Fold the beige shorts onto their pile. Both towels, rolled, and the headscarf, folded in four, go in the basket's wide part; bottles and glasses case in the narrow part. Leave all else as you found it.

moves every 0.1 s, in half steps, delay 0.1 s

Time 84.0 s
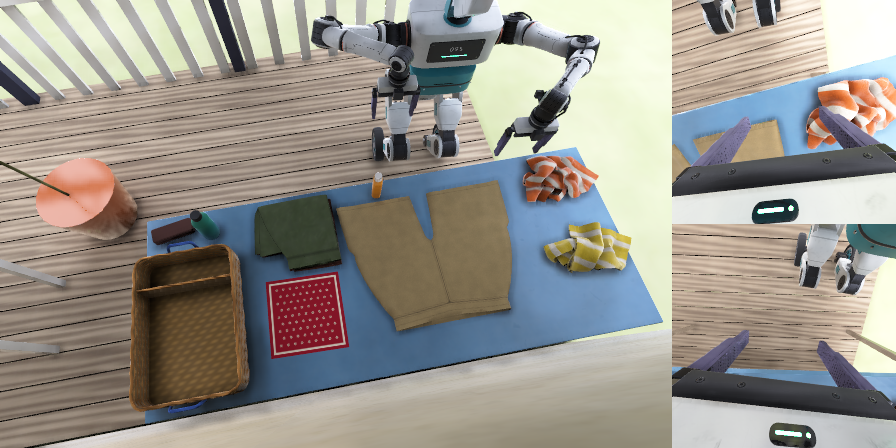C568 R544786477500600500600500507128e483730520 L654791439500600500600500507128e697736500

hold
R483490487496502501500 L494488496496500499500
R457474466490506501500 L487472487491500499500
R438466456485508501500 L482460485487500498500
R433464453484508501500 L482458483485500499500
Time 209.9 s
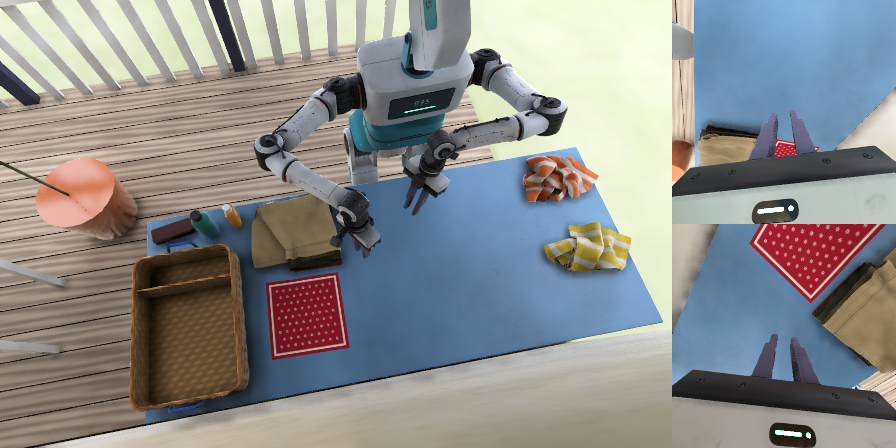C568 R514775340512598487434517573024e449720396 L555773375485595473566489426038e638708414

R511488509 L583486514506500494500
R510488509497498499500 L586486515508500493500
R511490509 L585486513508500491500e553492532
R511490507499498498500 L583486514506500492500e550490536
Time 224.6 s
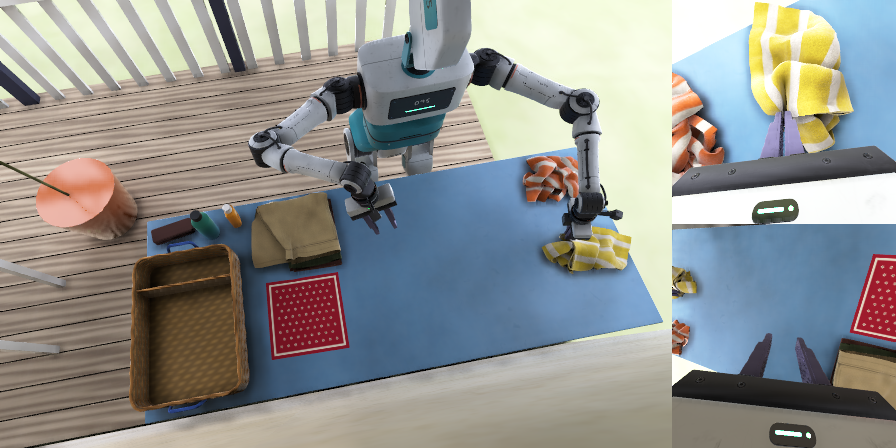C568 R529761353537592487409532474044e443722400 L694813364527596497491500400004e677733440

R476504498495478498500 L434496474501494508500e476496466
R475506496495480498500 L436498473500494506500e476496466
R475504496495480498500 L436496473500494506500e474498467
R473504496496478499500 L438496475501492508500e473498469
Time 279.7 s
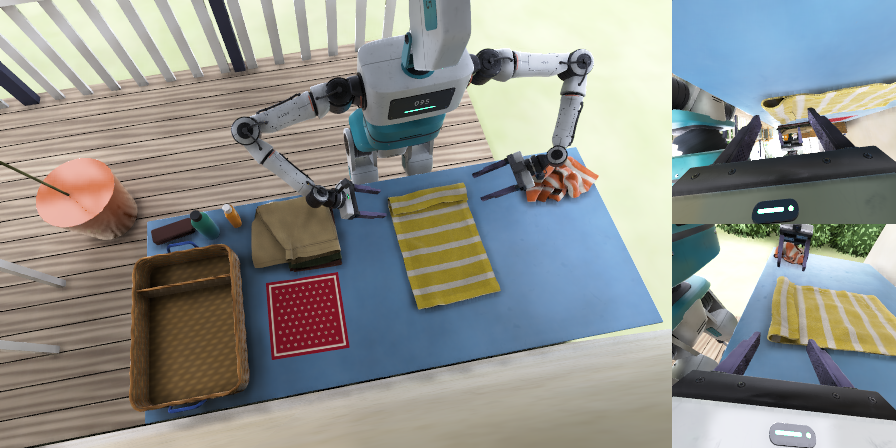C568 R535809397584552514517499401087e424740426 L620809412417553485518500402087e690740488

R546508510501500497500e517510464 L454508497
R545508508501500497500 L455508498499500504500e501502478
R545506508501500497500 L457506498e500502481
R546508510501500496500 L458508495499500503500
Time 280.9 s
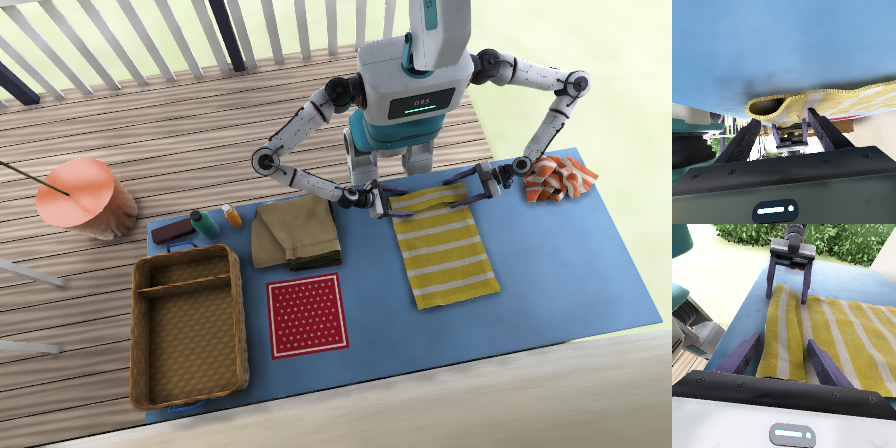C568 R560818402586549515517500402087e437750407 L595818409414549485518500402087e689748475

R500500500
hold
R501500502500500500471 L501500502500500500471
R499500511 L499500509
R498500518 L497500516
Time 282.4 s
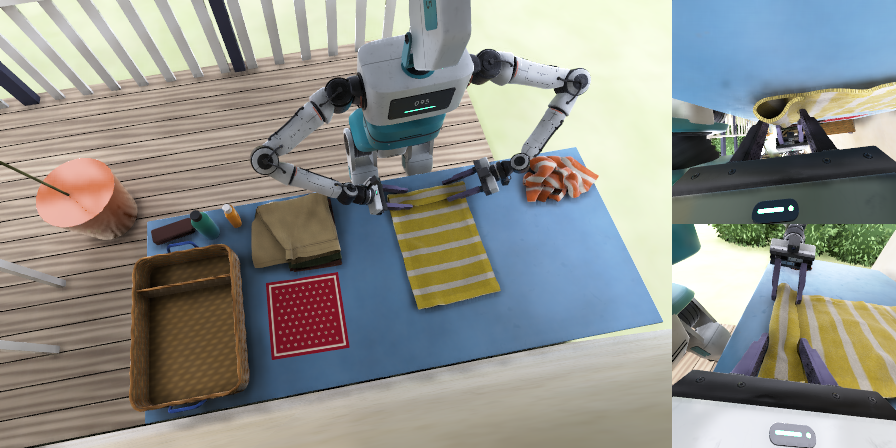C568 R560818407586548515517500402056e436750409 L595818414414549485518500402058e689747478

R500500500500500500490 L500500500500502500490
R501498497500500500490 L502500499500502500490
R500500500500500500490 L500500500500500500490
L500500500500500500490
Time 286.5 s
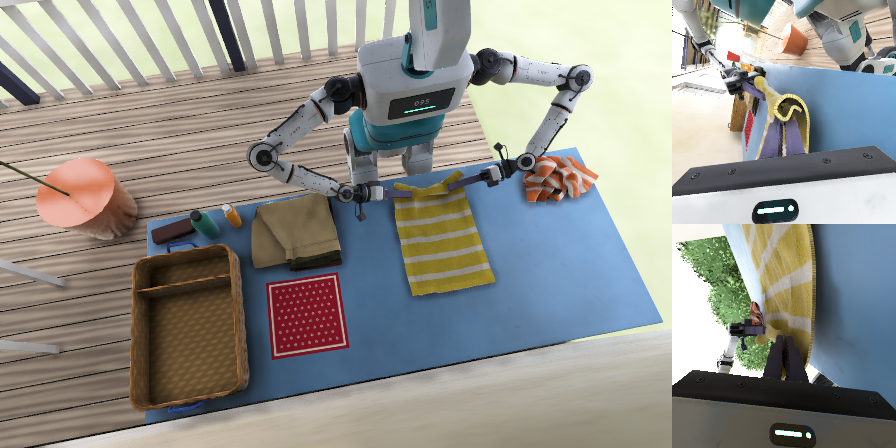C568 R560809406591537516460576552007e436742406 L595808412409537484520575563006e689744478

R497500499581534515500 L502500499581466515500
R497502499582532516500 L503500501582466512500
R496502499582532516500 L502500499582466512500e500502506
R497500499581534515500e502488495 L504502501583466514500
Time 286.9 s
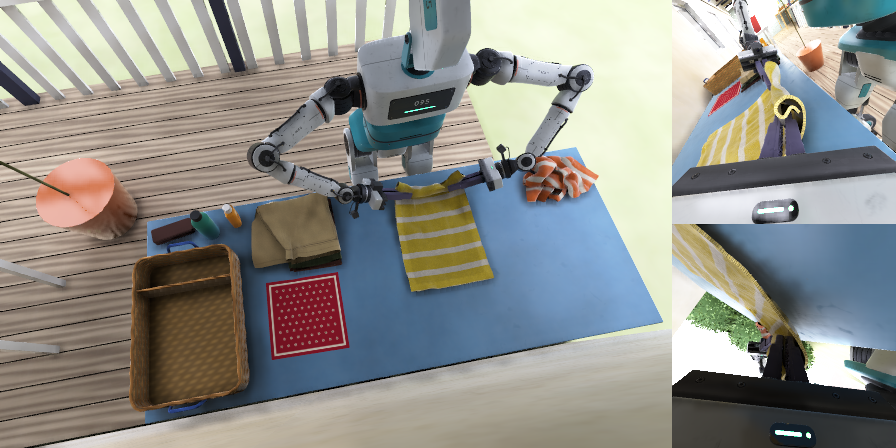C568 R560809406591537517473526593007e439738403 L595808412409537484493526596006e689744478

R498500501581534515500e500498500 L504502501581466515500
R498502501582534516500e500498500 L504500499580466513500
R497500499582534516500 L503500501582466512500
R498500501583534514500e502496499 L503502501583466514500e501498504
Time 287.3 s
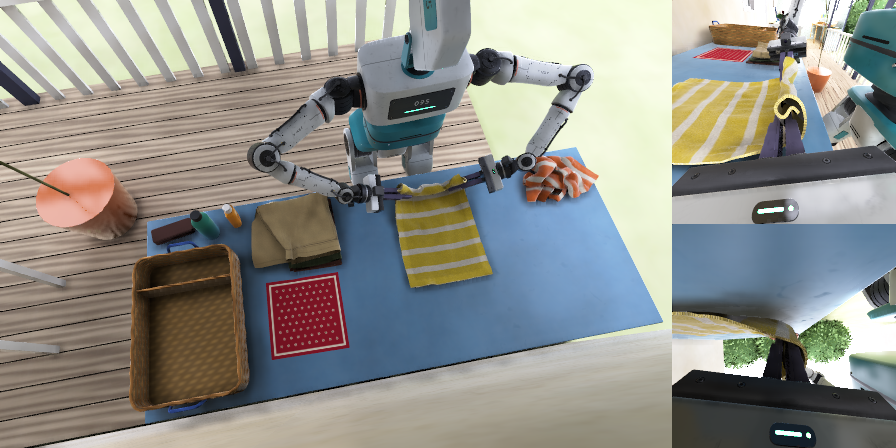C568 R560808406591538516498465594007e439737402 L595808412409537484470464588006e690743478

R498502501583534514500e497504503 L503502501581466515500
R498502501581532515500e499502503 L501500502581468515500e501502502
R497500499581532515500e498498501 L500500500581468515500
R498500501581534515500e502498499 L502500499583468514500
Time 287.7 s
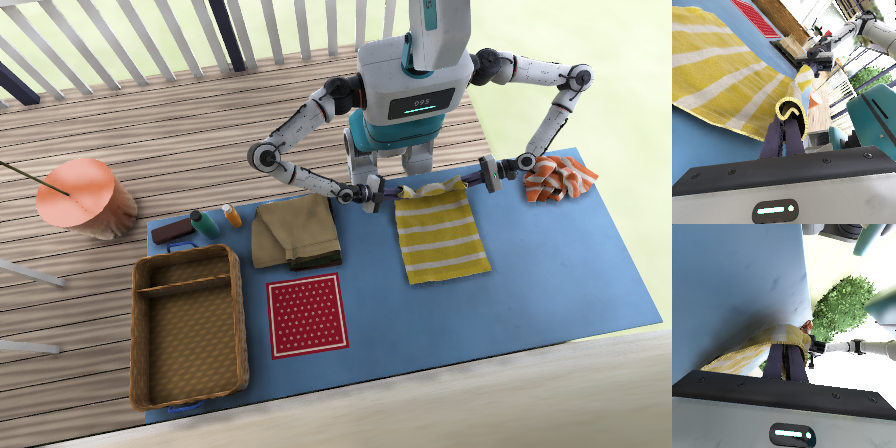C568 R560809406591537517524419553006e439738403 L595809412409537484460419542006e689744478

R498500501581534515500e502498499 L502500499582466512500
R500500500565526512500 L501500502565472510500
R500500500534514505500 L501500502534486505500
hold
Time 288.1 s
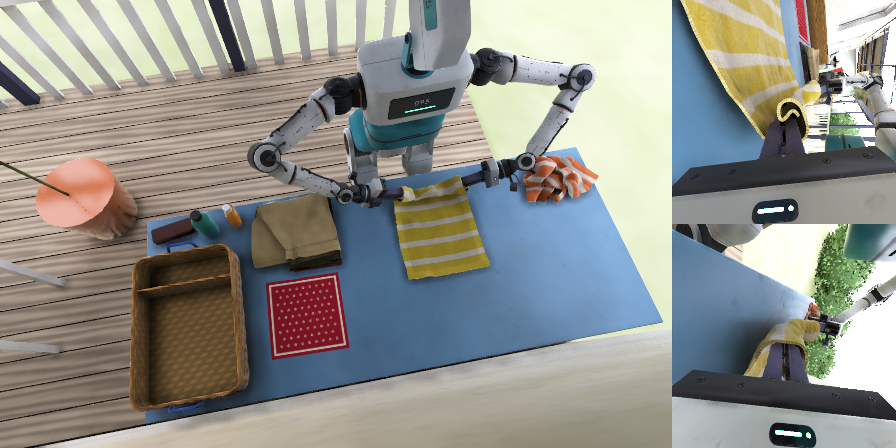C568 R560809406591537516536407507006e439737402 L595808412409538483463407494006e690742477

hold
hold
hold
R499516498499500509500 L501514497502500493500
R499530496499500515500 L501528497503500484500
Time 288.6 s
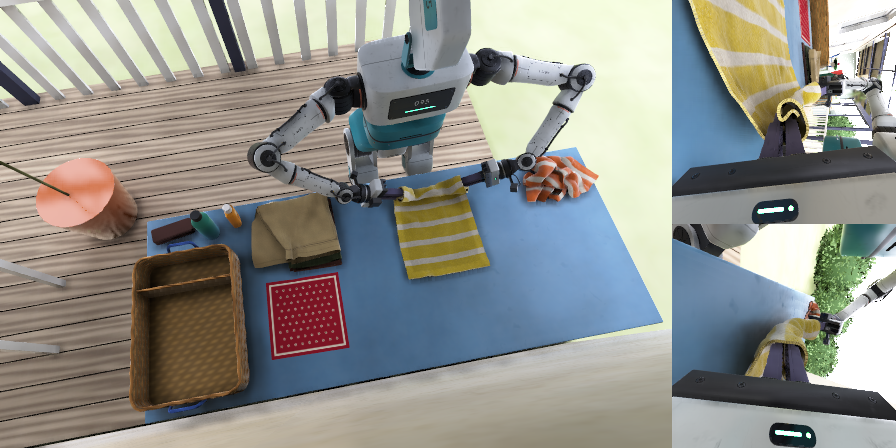C568 R559810406590540516539408508006e440736401 L595810412410540484461408493006e690742476

R501534496498500518500 L501534496502500482500
R499532496498500518500 L501532496502500482500
R499518498498500511500 L502520499
R499506498499500504500 L502506499
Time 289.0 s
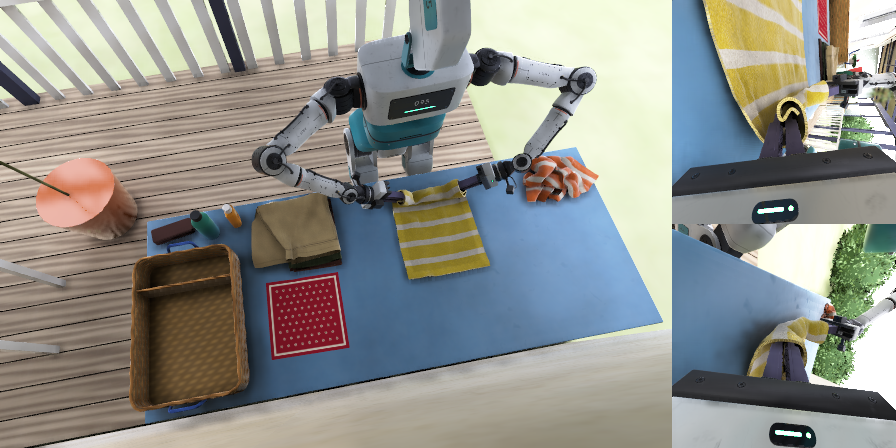C568 R560816405586549515549413509006e444734397 L595816411414549485451413492006e689741473

hold
hold
R498500501500500500508 L502500499499500498510
L503500501499500498508
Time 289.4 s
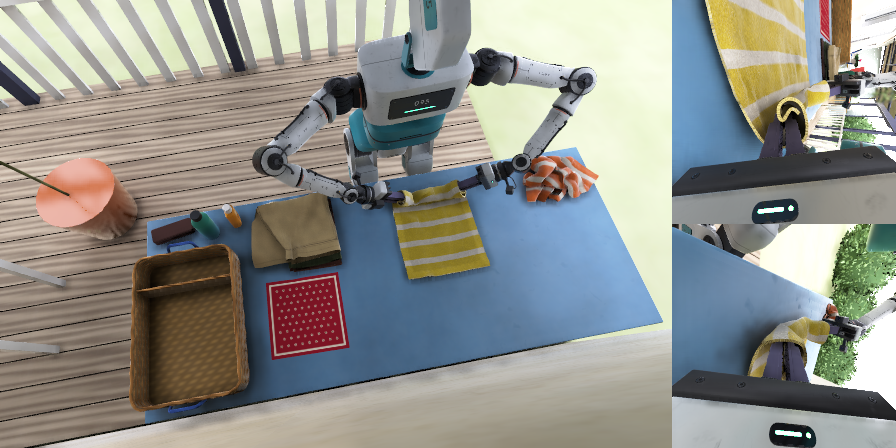C568 R560816405586549515549413509006e444734397 L595816411415550485451413492006e689741473

L501500502
hold
hold
hold
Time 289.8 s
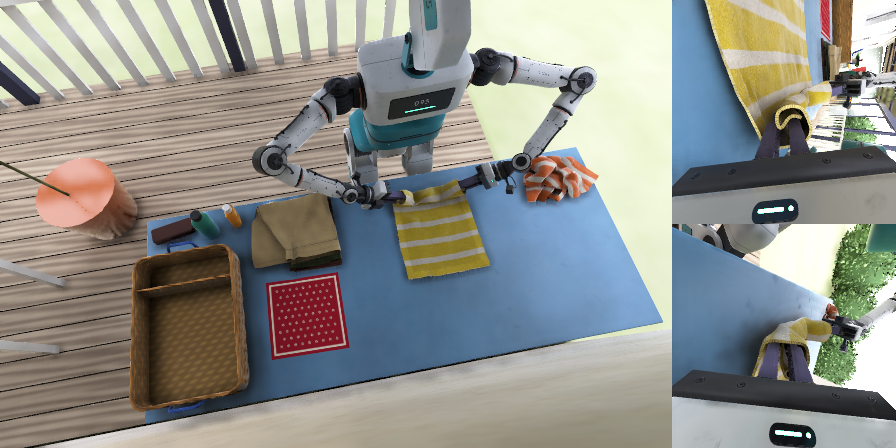C568 R559816405585550515549413509014e444734397 L595816412415550485451413492014e689741473

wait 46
R487498498 L516498503
R471498495 L529498505
R466496495e477484520 L534496505
R466498493e473494526 L534498505
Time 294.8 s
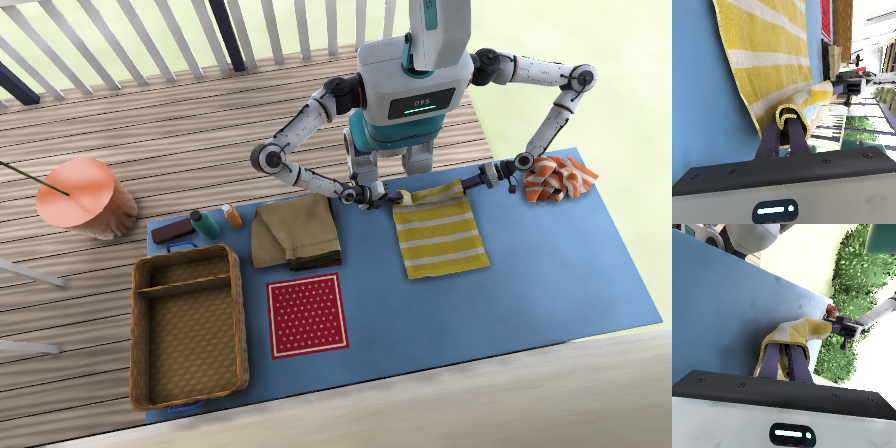C568 R555816404585550515549413509014e441732400 L599816412415550485451413492014e690741477

R466496493e474496528 L535498505
R466496495e471498531 L534496507
R466498495e468506536 L534496507
R465498495e472502535 L534496505
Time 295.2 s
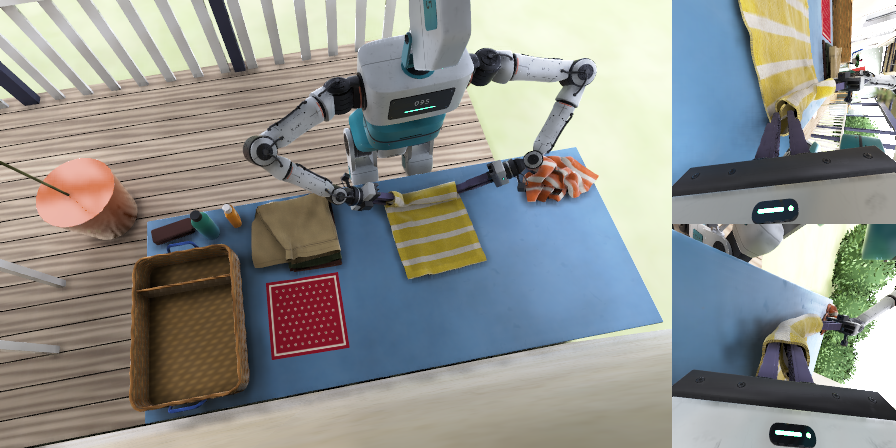C568 R548815403586550515549413509014e435732407 L607815414415550484451413492014e690739482

R465498495e474502534 L534496505
R466494495e474502536 L534496505
R468486494e474504541 L534488505
R468478492e472504548 L534480505502500499500
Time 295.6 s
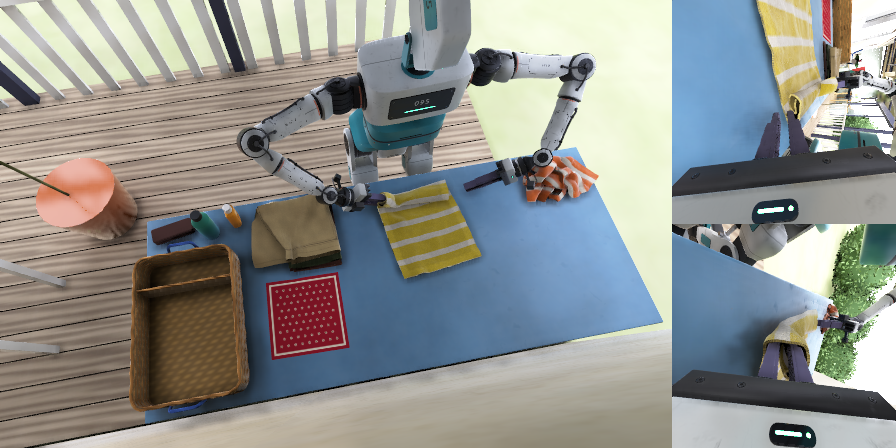C568 R540814402586550515549413509014e429732416 L614814415415550484451413492014e690738486

R466474495e470506555 L534476505
R469476496e476508548 L529476505
R482486498e486506528 L518484504
hold
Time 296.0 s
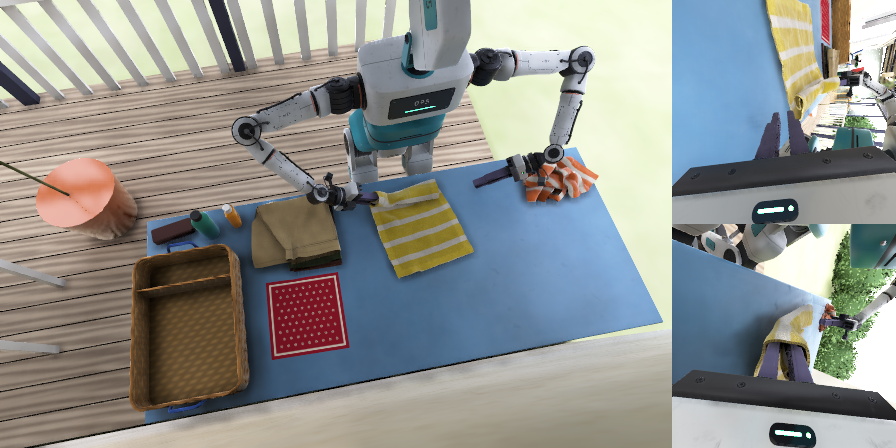C568 R533809400586550515549413509014e424734425 L621809416415550485450414491014e690737491

hold
hold
hold
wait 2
L500500500462522494540
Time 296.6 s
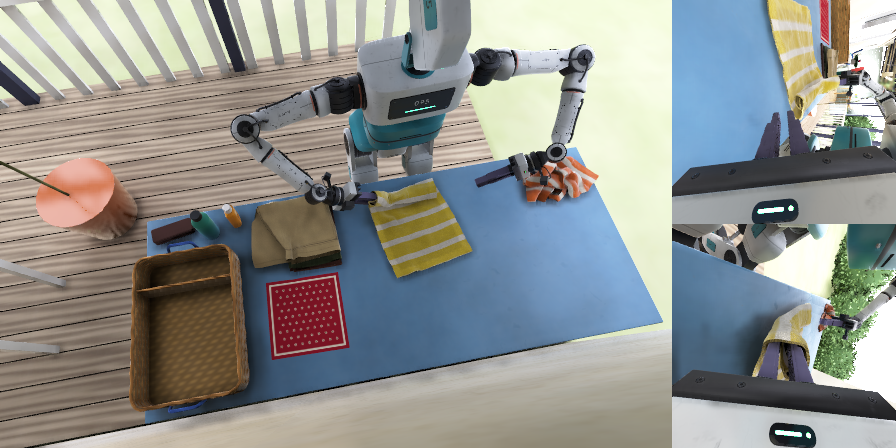C568 R533809400585550515549413509014e424734425 L622808416415550485450414491014e690737491

L500500500426544487540
L500500500413552485540
L500500500413552485540
L500500500413552485540
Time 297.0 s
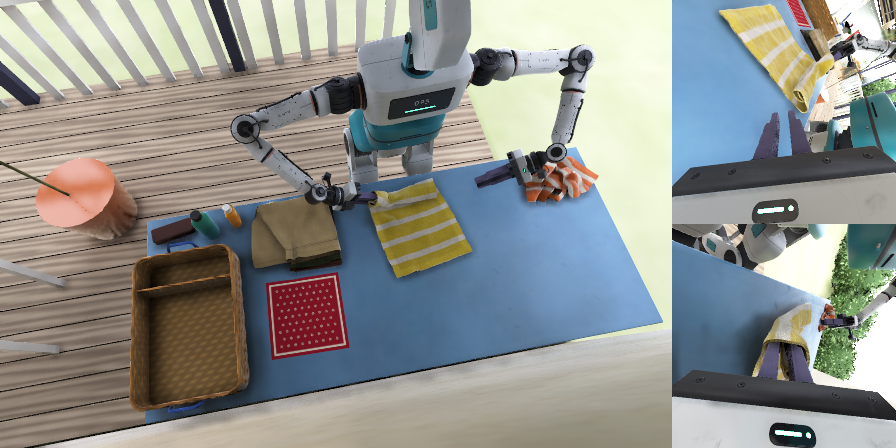C568 R533809400585550515549413509014e424734425 L622808416415550485450430550039e690738491

L500500500413552485540
L500500500413552485540
L500500500410552484537
L500500500410550484500
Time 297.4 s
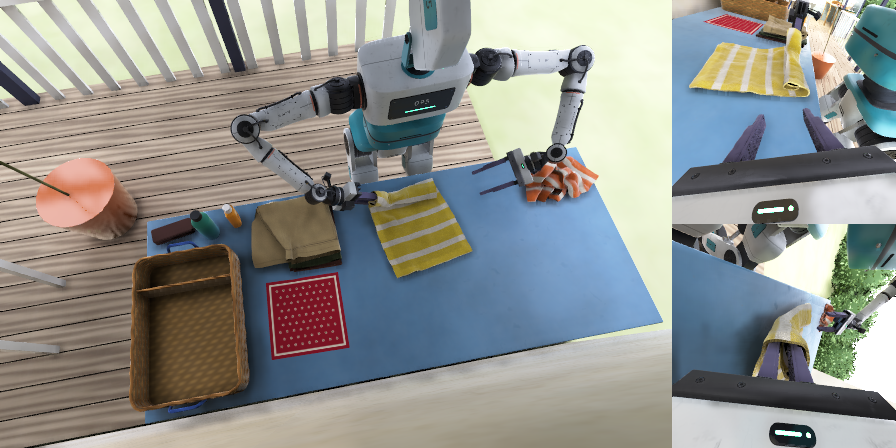C568 R533809400585550515549413509014e424734425 L622808416415550485475485596092e690738491

L500500500413550485500
L500500500413552485500
L500500500412552484500
L500500500412552484500
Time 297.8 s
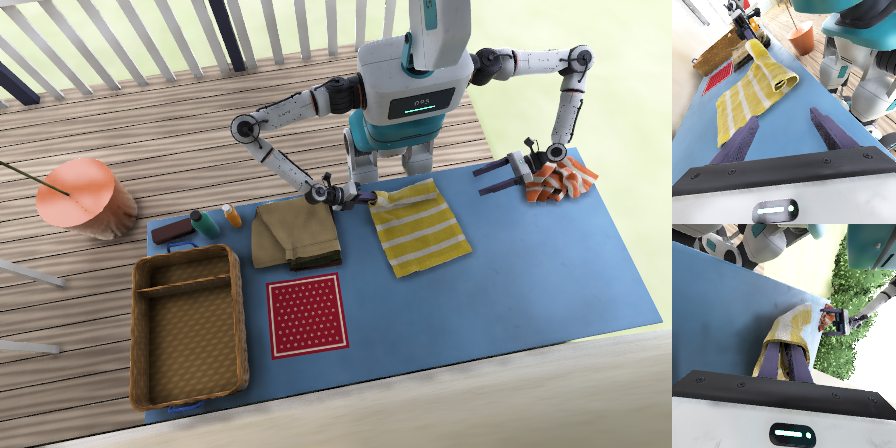C568 R533809400585550515549413509014e424734425 L622808416415550485514551585096e690738491

L500500500412552484500
L500502500413552485500
L500500500413552485500
L500500500412552484500
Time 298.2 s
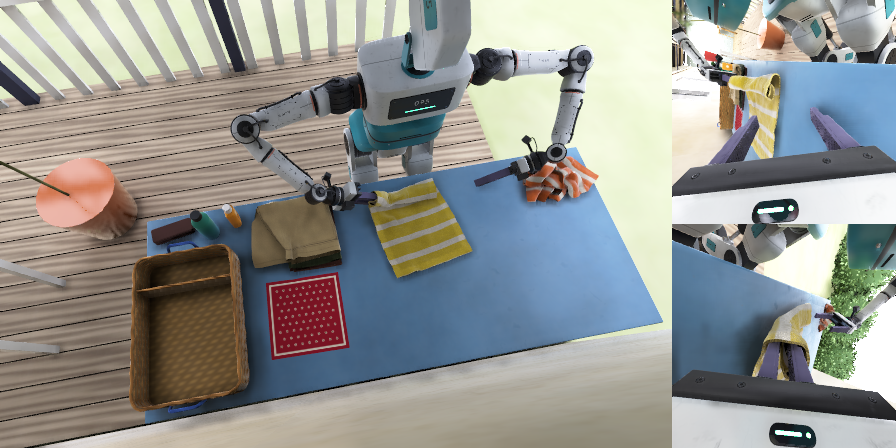C568 R533809400585550515549413509014e424734425 L622809416414550485545586525096e690739491

L500500500412550484500
L500500500413550485500
L500500500413552485500
L500500500412552484500
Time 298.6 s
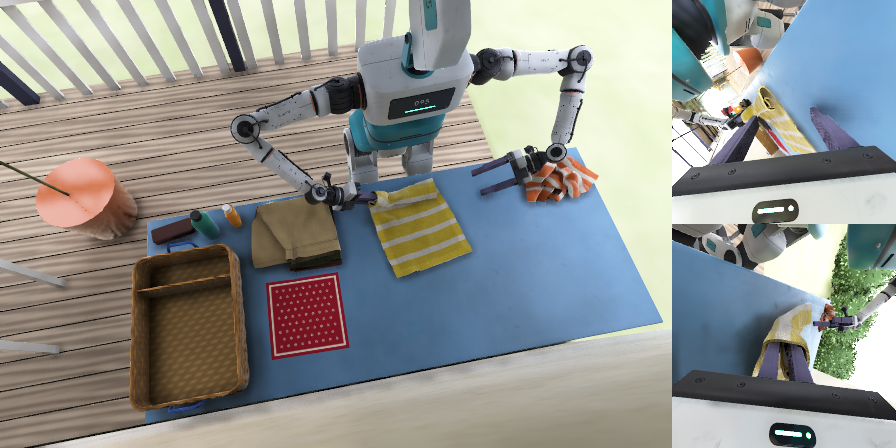C568 R533809400585550515549413509014e424734425 L622808416415550485550571450096e690739491

L500500500412552484500
L500500500413552485500
L499500498419548485500
L500500500449528492500
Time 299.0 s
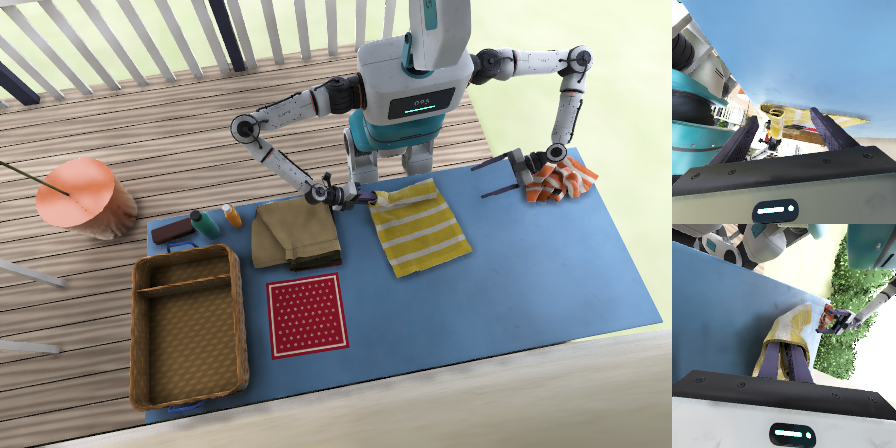C568 R533809400585550515549413509014e424734425 L622809416415550485525515404096e690739491

L500500500482510498500
hold
L500500500
L494500500
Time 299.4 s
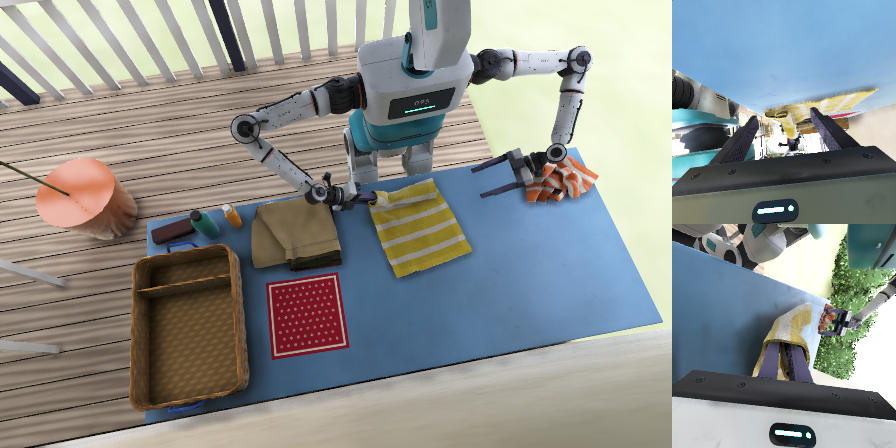C568 R533809400585550515549413509014e424734425 L622809416415550485517500401096e690739491

L462498500500496500500
L429496501500494500500
L414496502500494500500
L413496500500494500500
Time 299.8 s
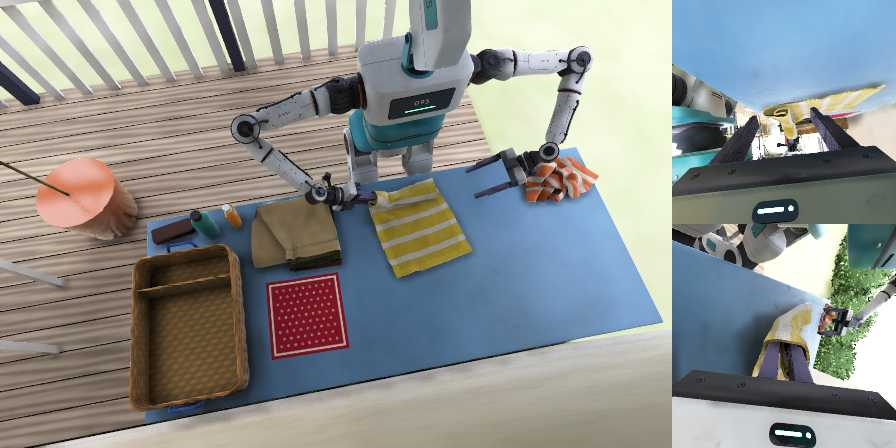C568 R533809400585550515549413509014e424734425 L611808416415550483520500402096e690740490

L413496500500494500500
L415496499500494500500
L431502496
L447508493
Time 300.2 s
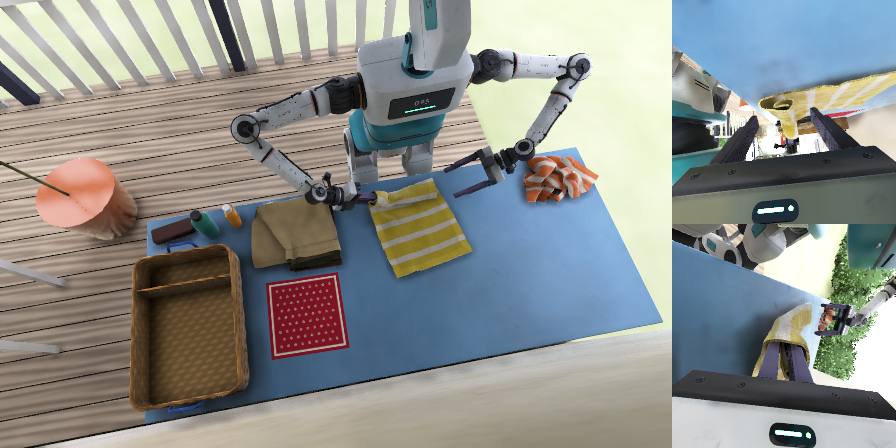C568 R533809400585550515549413509014e424734425 L592807416416550479524500403096e690744484

L452510491499500503500
L452510491e495516455
L452512491
L454512490501500502500
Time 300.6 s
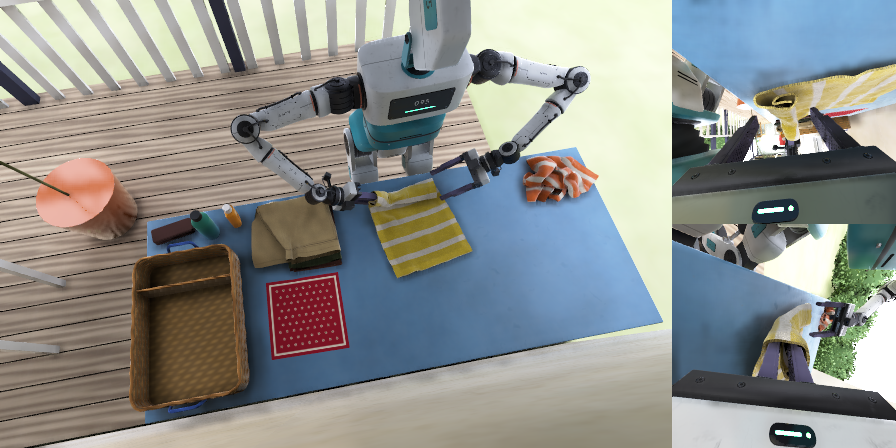C568 R533809400585550515549413509014e424734425 L581810414415549479524500403096e688748474

L466514495
L480518496
L484520497
L483520499
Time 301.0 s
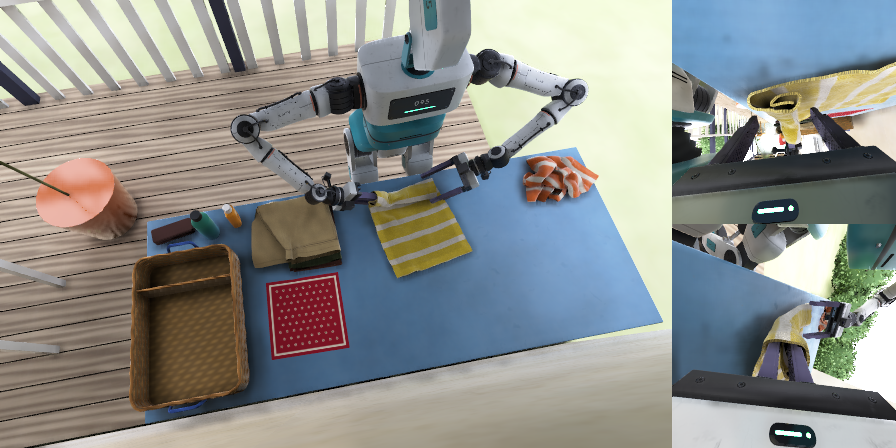C568 R533809400585550515549413509014e424734425 L575813413415548479524500403096e687752468

L482520498
L486520496
L491512499
hold
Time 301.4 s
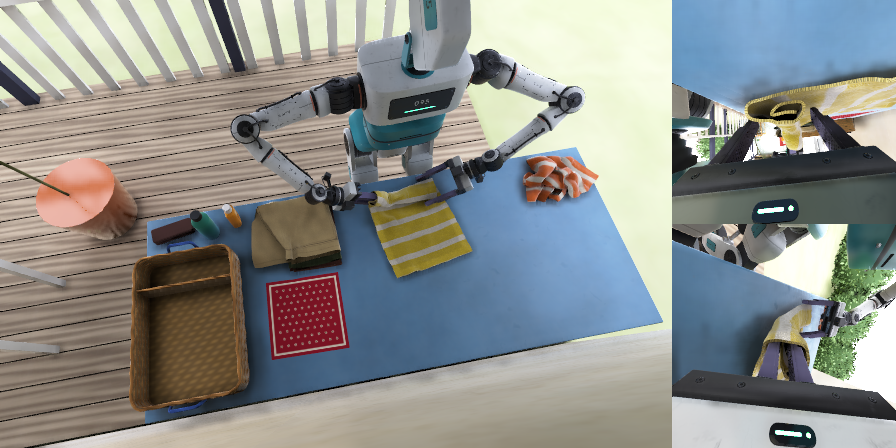C568 R533809400585550515549413509014e424734425 L571818412415548479524500403096e685754465

hold
hold
L501500502500500500468
L499500504
L499500504
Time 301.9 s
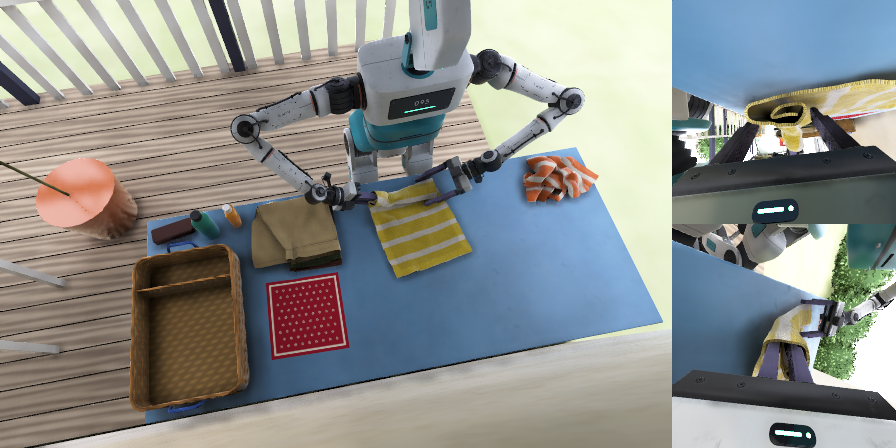C568 R533809400585550515549413509014e424734425 L571818412415548479524500403096e685754465

hold
hold
hold
hold
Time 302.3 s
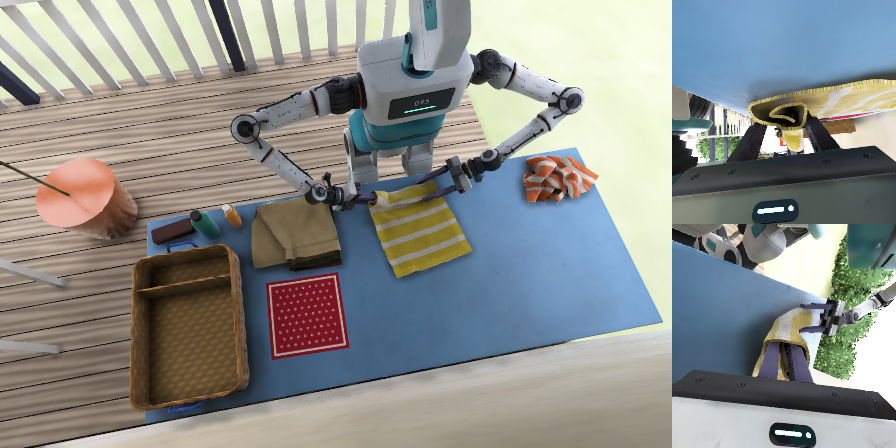C568 R533809400585550515549413509014e424734425 L571818413415548479524500403064e685754465

hold
L499500503500500500490
L500500506500500500490
L499500504499500498490
hold
L500500500500500500500
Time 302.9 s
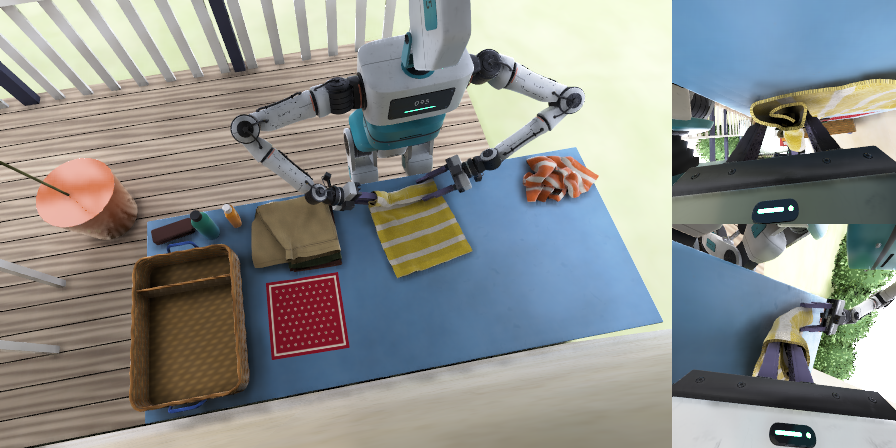C568 R533809400585550515549413509014e424734425 L571818414415549479524500403059e685754465

L500500500500500500490
L500500500500500500490
L500500500500500500490
hold
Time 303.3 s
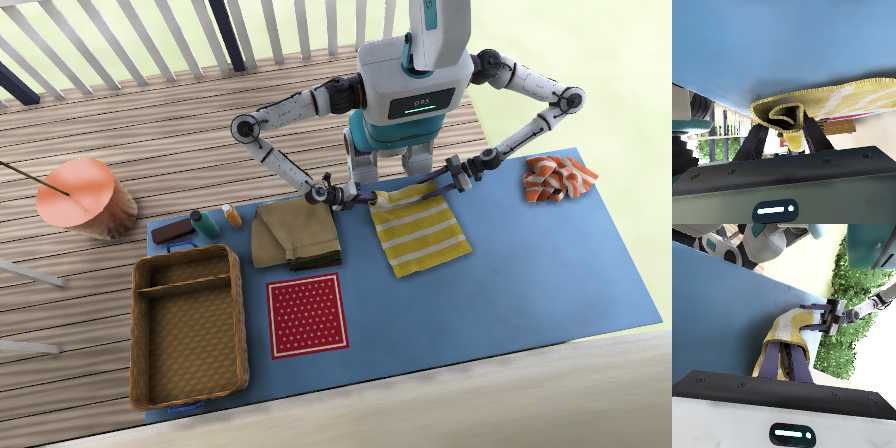C568 R533809400585550515549413509014e424734425 L571817414415549479524500403054e685754465

hold
L500500500500500500490
L500500500500500500490
L500500500500500500497
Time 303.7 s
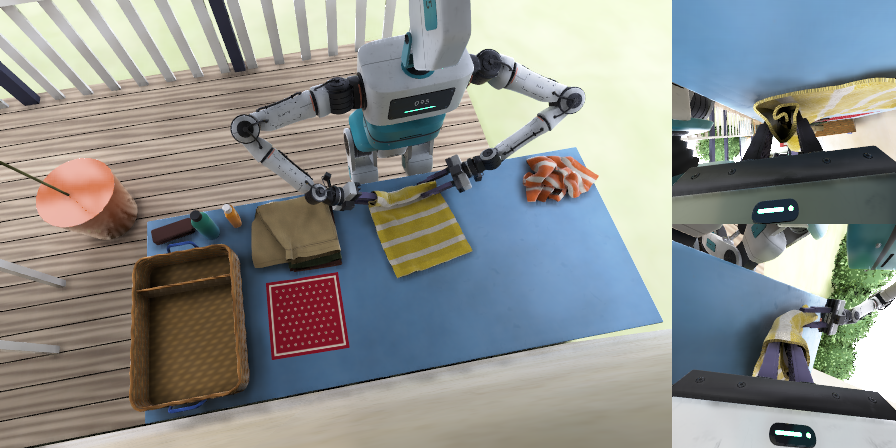C568 R533809400585550515549413509014e424734425 L571817414415549479524500403035e686754465

hold
hold
L499502504500500500490
L500502506500500500490
L499502504500500500490
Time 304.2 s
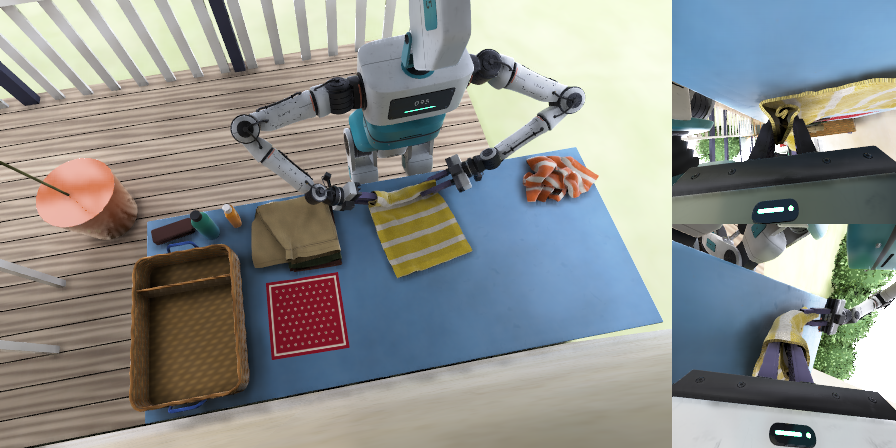C568 R533809400585550515549413509014e424734425 L571818414415549479524500403023e686754465

L499500503500500500490
L500500500500500500492
L500500500500500500492
L500502500500500500494
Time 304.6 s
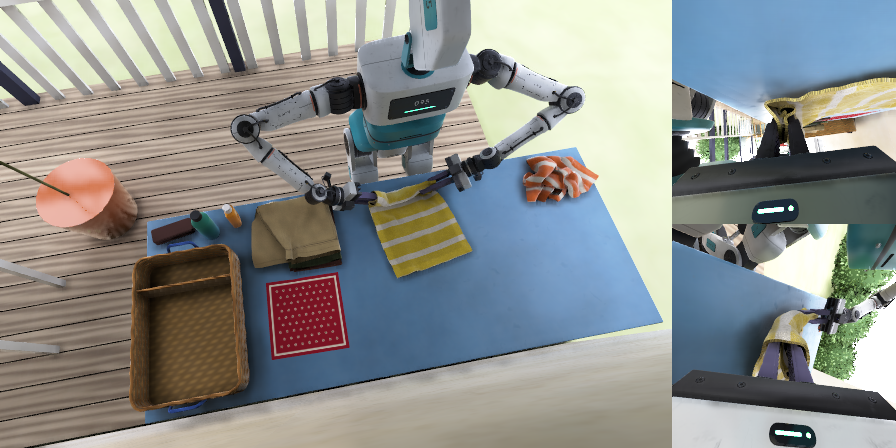C568 R533809400585550515549413509014e424734425 L571817414415549479524500403012e686754466

L500502500500500500494
L500500500500500500494
hold
R500500500501500502497
hold
